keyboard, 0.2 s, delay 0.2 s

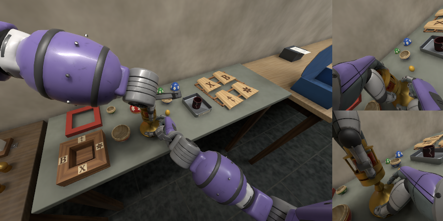R -58 461 313, -74 59 31, 38 -1 93, 49, tips 23 3 124, 18 91 125, 7 45 63, -10 43 56. L -64 363 315, 0 100 0, 25 0 -97, 50, tips 15 -15 124, 22 -79 126, 4 -81 125, -13 -73 121. Base. Head -10 49. Camera 1294, 0 75 66, 100 0 0

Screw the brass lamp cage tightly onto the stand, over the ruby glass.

R> x15 L> a1 s1 e19 x15
